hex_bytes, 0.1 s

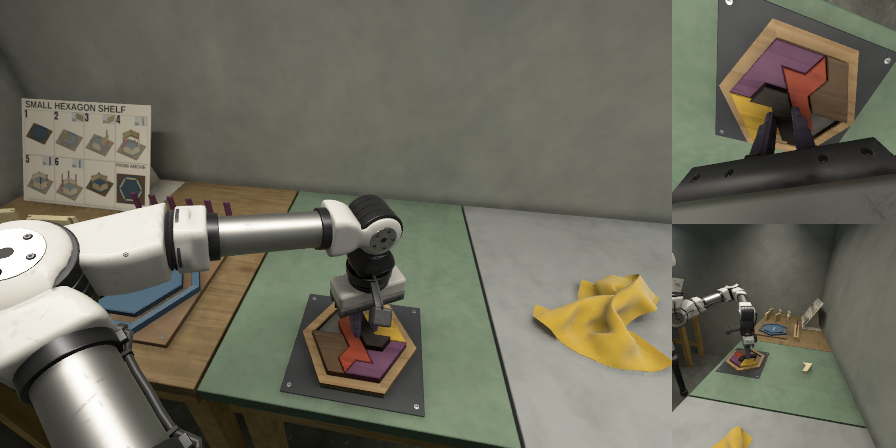R 50 485 358, 0 100 1, -94 1 -34, 22. Base. Camera 532, 0 59 81, 100 0 0

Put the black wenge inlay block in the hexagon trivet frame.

7FF7FF80D800800800FFF800800800
